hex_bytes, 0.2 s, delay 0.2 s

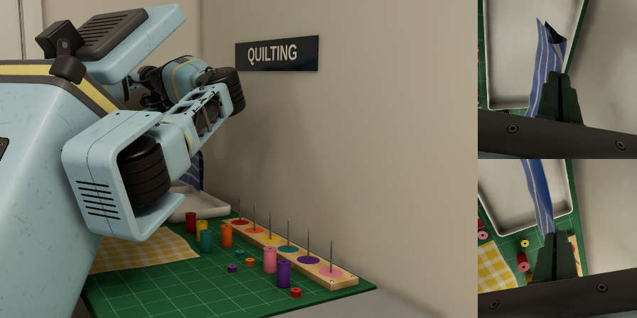R -130 212 1419, 32 93 16, 82 -36 44, 2. L -204 212 1562, 30 94 16, 83 -34 44, 2. Base. Camera 418, 0 17 99, 100 0 0

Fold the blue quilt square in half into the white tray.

800800800800800800FFF800800800800800800FFF800800800
